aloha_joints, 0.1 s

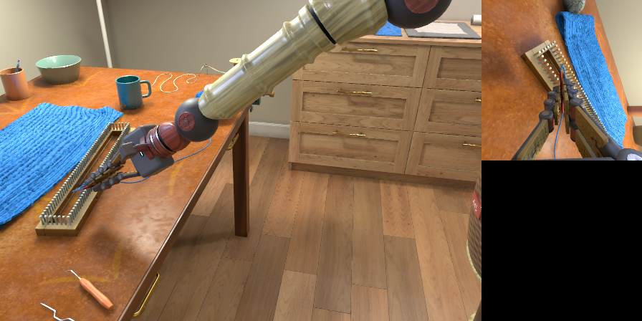R joints -6 48 65 15 24 -4 91, 963 91 79, 82 6 -58, 55 -37 75, 4. Torso joints 267. Camera 482 753 567, 21 -84 -50, -97 -24 -2
[-0.105, 0.846, 1.137, 0.260, 0.426, -0.071, 1.591, 0.03, 0.267]

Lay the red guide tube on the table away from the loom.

[-0.103, 0.844, 1.153, 0.238, 0.417, -0.061, 1.595, 0.00, 0.267]
